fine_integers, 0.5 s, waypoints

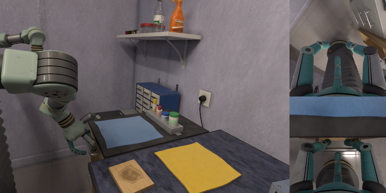R 517 -3 94, 50 0 -87, -43 -87 -25, 40, tips 0 -28 146, 24 14 147, -24 14 147. L 333 503 310, 0 0 -100, 99 -13 0, 49, tips 0 33 147, 28 -16 147, -28 -16 147. Base. Camera 405 -667 529, 46 84 -28, 88 -47 7
51678,-342,9350,-28112,7520,-7561,3977,0,-2814,14639,2374,1413,14653,-2406,1409,14656,33324,50307,31033,-23651,-20662,69,4945,0,3302,14673,2841,-1628,14711,-2813,-1611,14686,0,0,0

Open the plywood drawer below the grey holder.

48986,-321,9344,-28397,7572,-7058,1658,0,-1614,14639,1374,813,14653,-1406,809,14656,33334,50309,31029,-23651,-20663,70,4960,0,3323,14678,2855,-1626,14705,-2836,-1627,14694,-6,-5,4
